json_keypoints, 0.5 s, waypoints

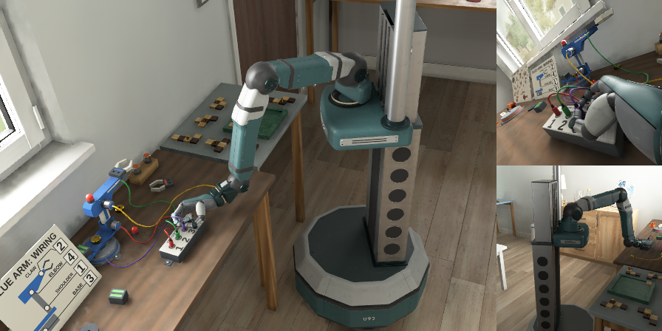R 618 392 765, 32 89 -32, 94 -32 5, 0, tips 19 36 106, 18 58 108, 7 44 65. Base. Camera 294 1569 1896, 7 -79 -61, -100 -1 -9
{"arm": {"points": [579.1, 284.8, 803.4, 608.3, 395.0, 764.5, 627.6, 388.4, 765.6], "thumb": [18.7, 35.6, 105.9], "index": [18.2, 58.1, 107.8], "middle": [6.7, 44.0, 65.5]}, "base": [0.0, 0.0, 0.000]}

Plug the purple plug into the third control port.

{"arm": {"points": [579.0, 285.0, 802.3, 601.2, 397.5, 763.0, 634.4, 386.1, 764.8], "thumb": [17.5, 27.2, 106.6], "index": [17.2, 69.0, 108.0], "middle": [5.7, 44.0, 74.5]}, "base": [0.1, 0.0, 0.000]}
